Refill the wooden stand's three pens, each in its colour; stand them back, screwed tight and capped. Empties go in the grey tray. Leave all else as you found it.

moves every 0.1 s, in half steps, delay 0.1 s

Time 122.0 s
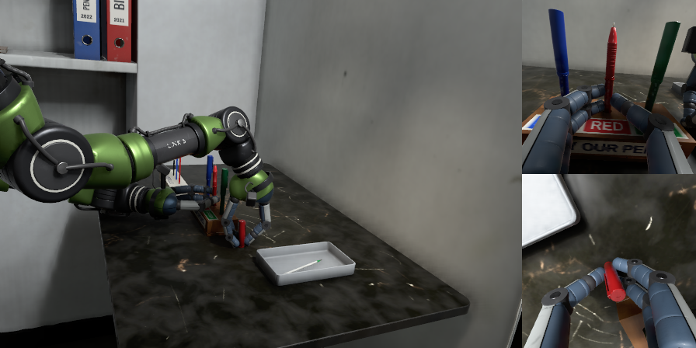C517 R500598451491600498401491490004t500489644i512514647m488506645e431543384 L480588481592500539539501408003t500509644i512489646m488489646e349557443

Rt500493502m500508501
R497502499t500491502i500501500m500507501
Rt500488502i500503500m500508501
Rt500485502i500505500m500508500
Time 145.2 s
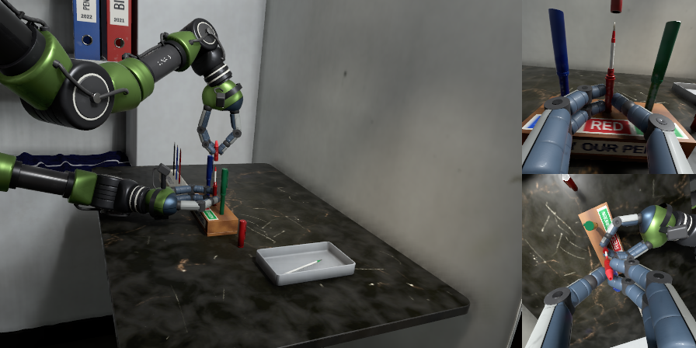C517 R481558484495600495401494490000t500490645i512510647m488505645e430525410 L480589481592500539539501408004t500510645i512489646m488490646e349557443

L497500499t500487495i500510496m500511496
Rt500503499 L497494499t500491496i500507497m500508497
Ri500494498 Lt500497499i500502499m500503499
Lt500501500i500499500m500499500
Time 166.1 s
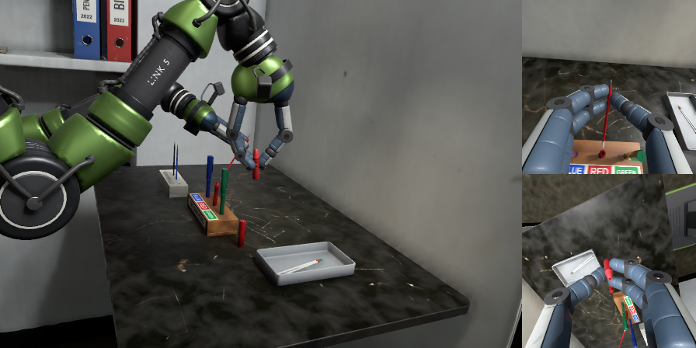C517 R502542404500600500401500489000t500490645i512509647m488505645e434548369 L494555486579552533538502407001t500509645i512492646m488491646e370558452

L489504493
L494506495
L497508497
L499508498
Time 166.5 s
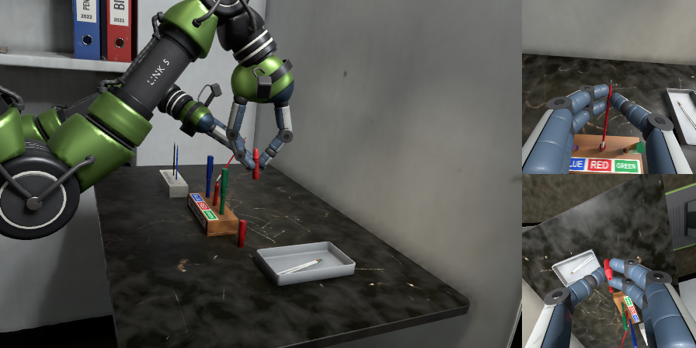C517 R502542404500600500401500489000t500490645i512509647m488505645e434548369 L493556485578553533538502407001t500509645i512492646m488491646e368558452

L503506501
L504502501501500497500
L500498500504500492500
L490496495508500485500
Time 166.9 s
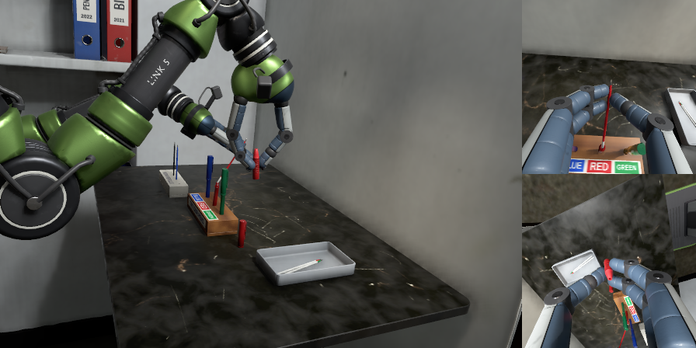C517 R502542404500600500401500489000t500490645i512509647m488505645e434548369 L493557485579552533538502407001t500509645i512492646m488491646e368558452

L483494493509500481500
L478494490512500477500
L478494490511500476500
L478496490511500476500
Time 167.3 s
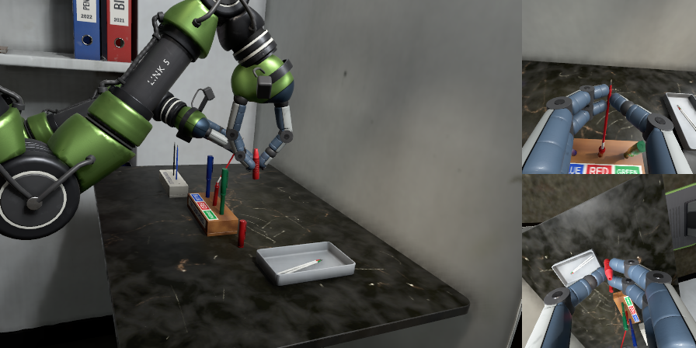C517 R502542404500600500401500489000t500490645i512509647m488505645e434548369 L491556484583543535538503407001t500509645i512492646m488491646e363558450

L478496490511500476500
L476498491511500476500
L476498489511500476500
L476498489511500474500i500502500m500504499
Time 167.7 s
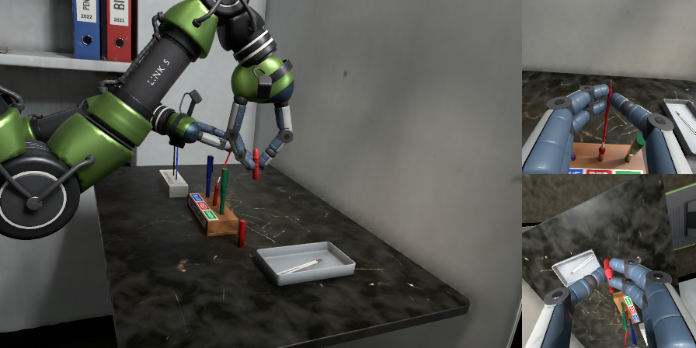C517 R502542404500600500401500489000t500490645i512509647m488505645e434548369 L488556483588529537538503408001t500509645i512492646m488491646e355558446

L476500489511500474500
L476500489511500476500
L476502491511500476500
L478504490512500477500
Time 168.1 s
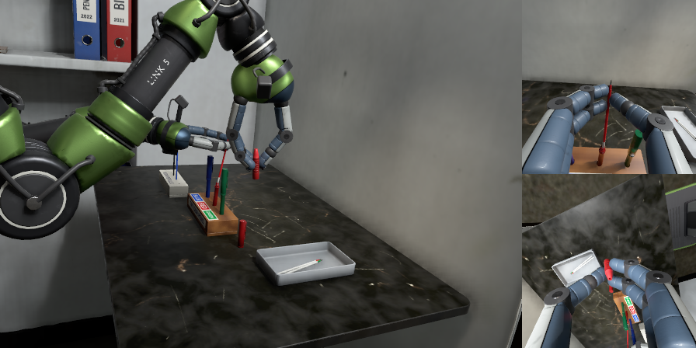C517 R502542404500600500401500489000t500490645i512509647m488505645e434548369 L485555481591515538538503408001t500509645i512491647m488491646e348557444

L483508493507500483500
L488510495
L495510497
L497504499501500497500
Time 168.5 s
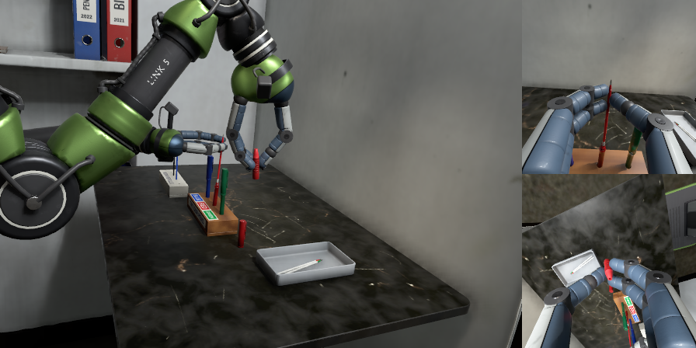C517 R502542404500600500401500489000t500490645i512509647m488505645e434548369 L482557480592506539539503408001t500509645i512491647m488491647e344556442

hold
hold
hold
hold
L496518499
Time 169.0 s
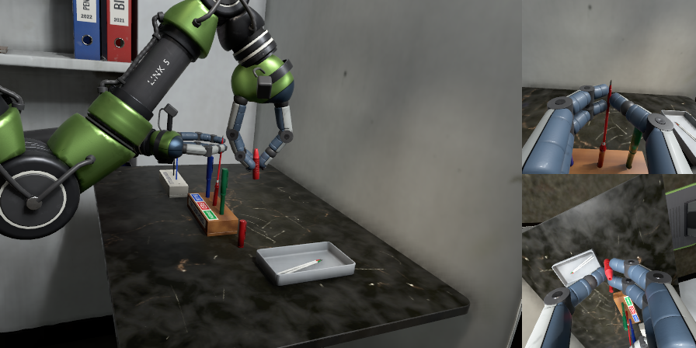C517 R502542404500600500401500489000t500490645i512509647m488505645e434548369 L482557480592505539539503408001t500509645i512491647m488491647e344556442

L496538499
L494560500502500499500
L494570500
L492570501504500499500
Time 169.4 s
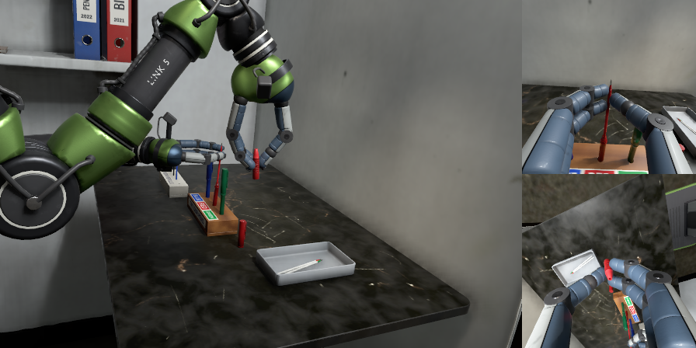C517 R502542404500600500401500489000t500490645i512509647m488505645e434548369 L482563480592505539539503408001t500509645i512491647m488491647e344556442

L494562502
L494548502
L496536501
L497524499
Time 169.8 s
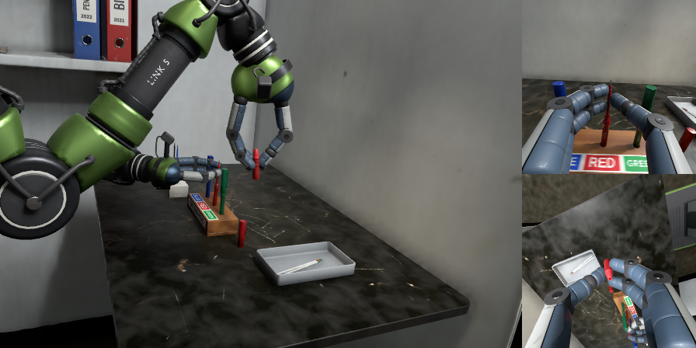C517 R502542404500600500401500489000t500490645i512509647m488505645e434548369 L481572481592504539539504408001t500509645i512491647m488491646e344556442

hold
hold
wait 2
Lt500499500i500502499m500502499
Lt500501500i500501500m500501500
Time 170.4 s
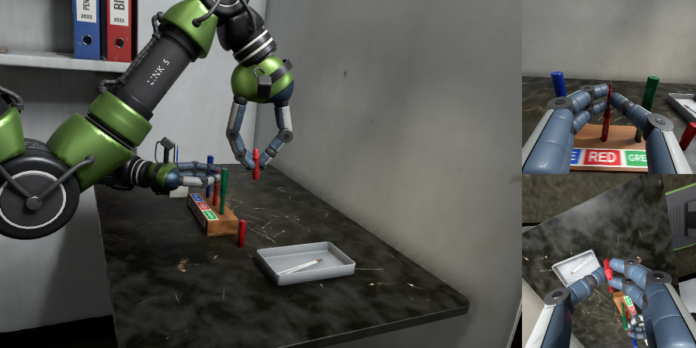C517 R502542404500600500401500489000t500490645i512509647m488505645e434548369 L481575481592503539539504408001t500509645i512491647m488491647e345556442

Lt500502500i500498500m500498500
Lt500502500i500497500m500497500
Lt500503500i500495500m500496500
Lt500506500i500492500m500493500
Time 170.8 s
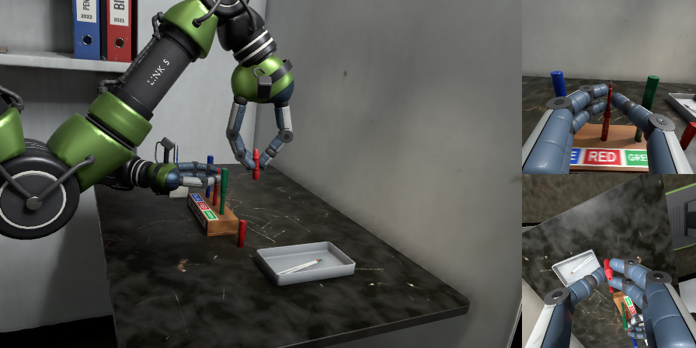C517 R502542404500600500401500489000t500490645i512509647m488505645e434548369 L481575481592504539539504408005t500511645i512489647m488489647e345556442

Li500494500
Lt500504500m500496500
hold
hold
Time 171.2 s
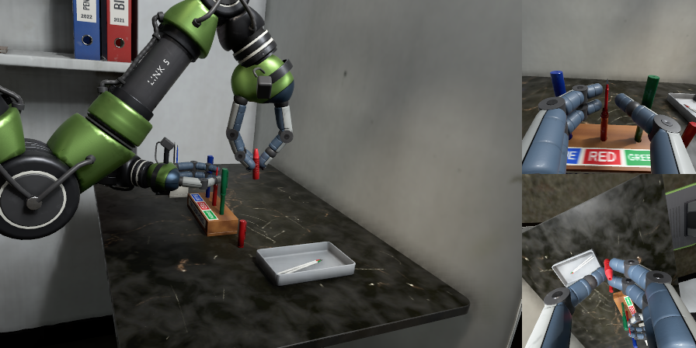C517 R502542404500600500401500489000t500490645i512509647m488505645e434548369 L481575481592504539539504408017t500517645i512483647m488483647e345556442

R495500512 L489506497506502498500t500501500
R490504535501500502500 L470524493513506496500
R481508567 L462544491515508495500
R472514597499500503500 L467562496510506493500
R466516618499500503500 L490562503498502492500
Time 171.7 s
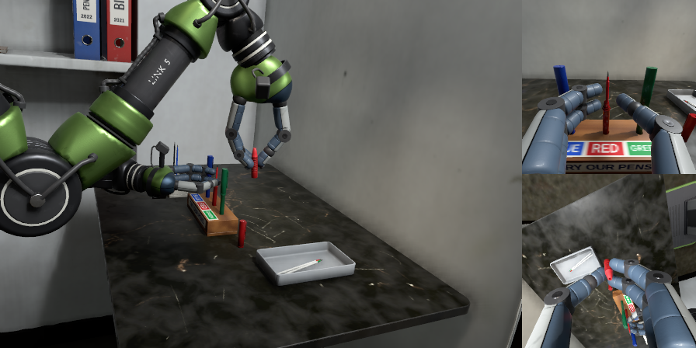C517 R501543408499600500401499489000t500490645i512509647m488505645e434547371 L478578480593501537537508407018t500518645i512483647m488483647e343555441

R463518629499500503500 L518554509486496494500
R463518634499500504500 L529536512482494497500
R463518634499500504500 L523518507485494499500
R463518634499500504500
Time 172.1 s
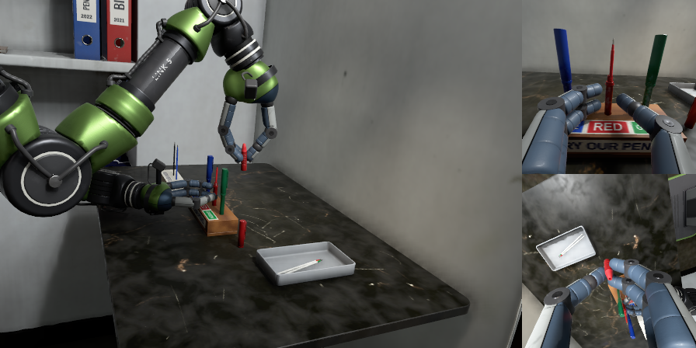C517 R497546427498600499401498489000t500490645i512509647m488505645e433545379 L479586481593499537537503407018t500518645i512483647m488483647e347556442

R461518634
R461516634499500503500
R461518636499500503500
R463518635499500504500
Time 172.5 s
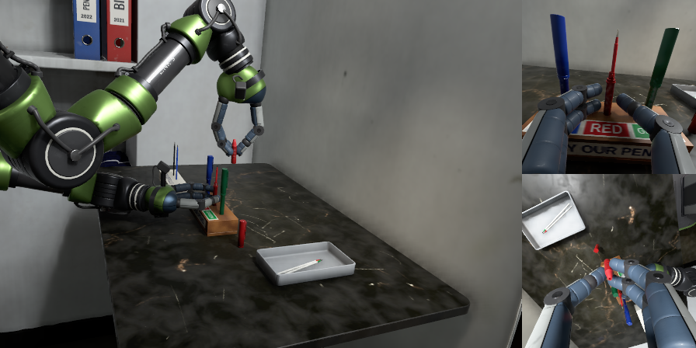C517 R491549451495600498401495489000t500490645i512509647m488505645e432537393 L480587481592500539539500408018t500518645i512483647m488483647e348557443

R463518635
R463520629501500504500
R465522620501500504500
R471530595
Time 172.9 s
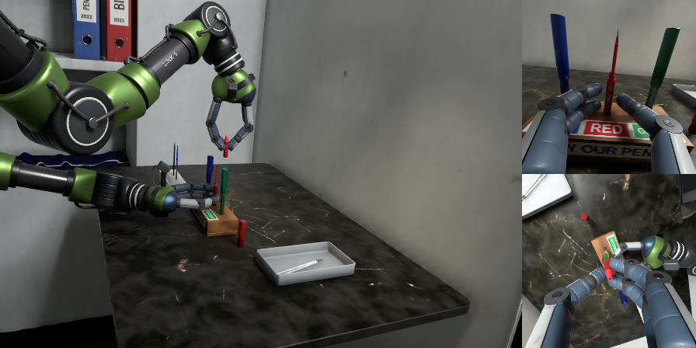C517 R486552470493600496401493490000t500490645i512509647m488505645e432531402 L480587482592500539539500408018t500518645i512483647m488483647e348557443

R481538565501500502500
R487538533
R494526514
R497512503
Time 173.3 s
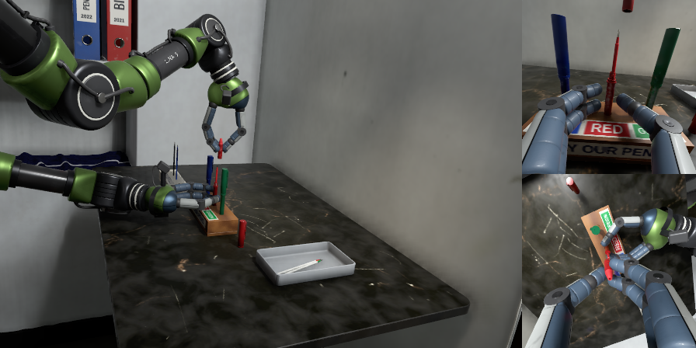C517 R483557483492600496401491490000t500490645i512509647m488505645e432524409 L480587482592500539539500408018t500518645i512483647m488483647e348557443

hold
hold
hold
hold
hold
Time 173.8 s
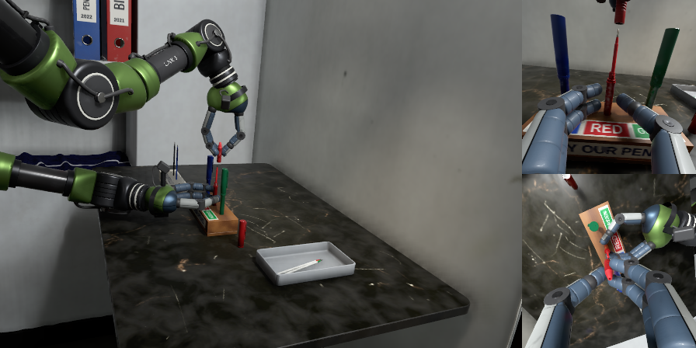C517 R483559484492600497401491490000t500490645i512509647m488505645e431524409 L480587482592500539539500408018t500518645i512483647m488483647e348557443

R499498496
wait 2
R496504495
R494512494503500501500
R494524494
R494536495
R497544497
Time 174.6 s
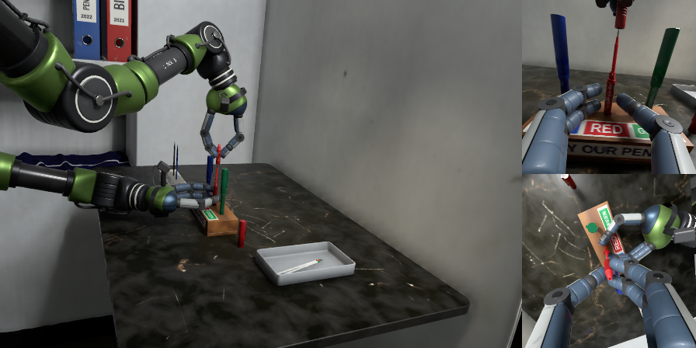C517 R482561483491600497401491490000t500490645i512509647m488505645e431526408 L480587482592500539539500408018t500518645i512483647m488483647e348557443

R497550499
R497544499
R497538499
R497524497 L499500498
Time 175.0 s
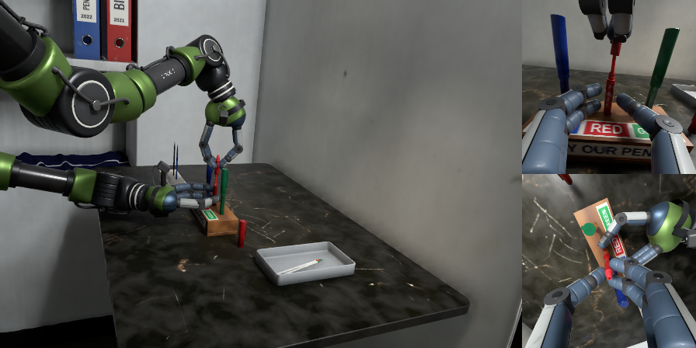C517 R482568483491600497401491490000t500490645i512509647m488505645e430527407 L480587481592500539539500408018t500518645i512483647m488483647e348557443

hold
hold
hold
hold
